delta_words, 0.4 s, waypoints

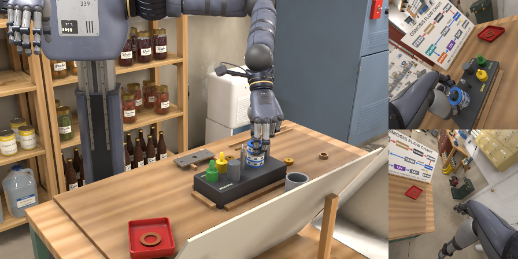R -340 221 991, 0 100 0, 4 0 -100, 96, tips 15 -12 123, 21 106 124, 4 106 125, -13 107 122, -28 104 102. L 160 485 1026, -2 100 2, -11 -2 99, 35, tips 15 -20 124, 24 -71 126, 6 -70 125, -10 -42 56, -22 -41 51. Base. Camera 1445, 0 40 92, 100 0 0

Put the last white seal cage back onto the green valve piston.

R right 0t500500500 L down 9 tipaway 0 close 15t502476494i498513497m500511496r500500500l500500500 B500500500
